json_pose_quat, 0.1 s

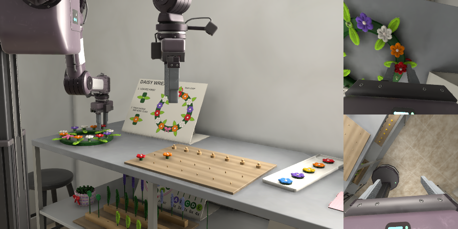R 393 -328 331, 0 0 -100, 0 -100 0, 110. L 137 641 48, -2 5 -100, 64 77 3, 31. Base. Camera 322 -1132 434, 9 98 -18, 100 -9 1
{"right": {"position": [0.393, -0.328, 0.331], "rotation": [0.000, -1.000, 0.000, 0.001], "gripper": 0.110}, "left": {"position": [0.137, 0.641, 0.048], "rotation": [0.018, -0.341, -0.940, -0.020], "gripper": 0.031}, "base": [0.000, 0.000, 0.000]}

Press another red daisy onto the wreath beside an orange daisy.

{"right": {"position": [0.393, -0.327, 0.331], "rotation": [0.001, -1.000, 0.000, 0.000]}, "left": {"position": [0.137, 0.641, 0.041], "gripper": 0.025}}
